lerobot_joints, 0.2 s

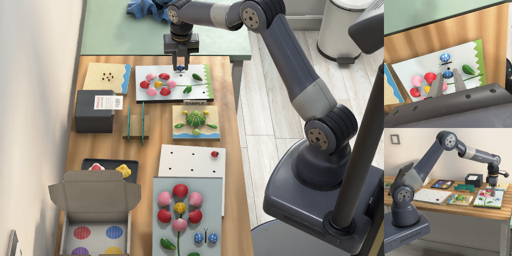R joints 14 54 58 -1 67 -140, 621 -145 857, 0 -2 -100, -81 -59 1, 26. Torso joints 445. Camera -189 1253 2230, 33 -61 -72, -86 -51 4
{"j1.pos": 14.1, "j2.pos": 54.1, "j3.pos": 58.4, "j4.pos": -1.1, "j5.pos": 66.9, "j6.pos": -139.7, "grip.pos": 24, "t1.pos": 444.7}

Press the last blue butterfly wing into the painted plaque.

{"j1.pos": 14.1, "j2.pos": 54.6, "j3.pos": 59.1, "j4.pos": -1.1, "j5.pos": 65.7, "j6.pos": -139.7, "grip.pos": 15, "t1.pos": 444.6}
